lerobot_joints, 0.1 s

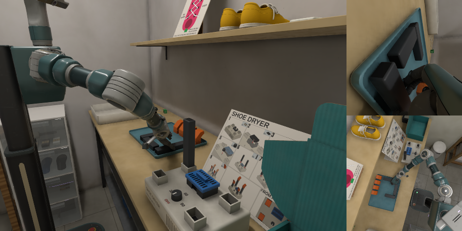R joints 75 58 -117 98 138 -4 -120, 540 -167 31, 63 2 -78, -4 100 -1, 33, tips 15 22 124, 24 69 125, 6 69 125, -10 41 65, -21 39 58. Torso joints 750. Base. Camera 93 -1032 497, 45 84 -30, 88 -48 -1
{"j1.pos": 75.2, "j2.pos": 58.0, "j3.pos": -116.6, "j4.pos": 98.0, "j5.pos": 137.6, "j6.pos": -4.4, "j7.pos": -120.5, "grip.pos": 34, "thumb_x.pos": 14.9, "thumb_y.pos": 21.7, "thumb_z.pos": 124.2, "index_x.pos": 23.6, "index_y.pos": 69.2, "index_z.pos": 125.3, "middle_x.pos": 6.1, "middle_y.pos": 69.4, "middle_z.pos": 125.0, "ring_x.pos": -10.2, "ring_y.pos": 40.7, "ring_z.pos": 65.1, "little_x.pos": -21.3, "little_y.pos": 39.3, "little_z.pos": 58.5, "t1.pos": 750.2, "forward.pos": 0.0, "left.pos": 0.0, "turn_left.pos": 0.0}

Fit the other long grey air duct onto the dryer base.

{"j1.pos": 78.4, "j2.pos": 58.2, "j3.pos": -119.2, "j4.pos": 99.3, "j5.pos": 137.3, "j6.pos": -4.1, "j7.pos": -118.9, "grip.pos": 17, "thumb_x.pos": 20.0, "thumb_y.pos": 65.6, "thumb_z.pos": 105.5, "index_x.pos": 20.6, "index_y.pos": 46.8, "index_z.pos": 117.8, "middle_x.pos": 5.5, "middle_y.pos": 49.9, "middle_z.pos": 116.7, "ring_x.pos": -10.2, "ring_y.pos": 40.7, "ring_z.pos": 62.1, "little_x.pos": -21.1, "little_y.pos": 39.3, "little_z.pos": 56.6, "t1.pos": 750.3, "forward.pos": 0.0, "left.pos": 0.1, "turn_left.pos": 0.0}
